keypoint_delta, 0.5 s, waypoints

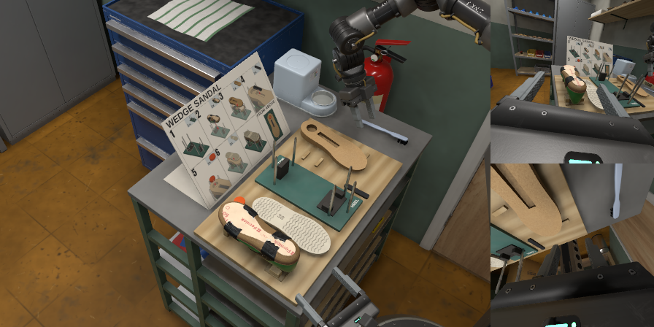R 366 951 1036, 35 87 -35, 76 -5 65, 48. L 158 917 465, -60 -2 80, 80 6 60, 100. Base. Camera 1096, 0 74 67, 100 0 0

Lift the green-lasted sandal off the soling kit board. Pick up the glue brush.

R522538462451527560404534596 L533588513375510440473524363 B500500500
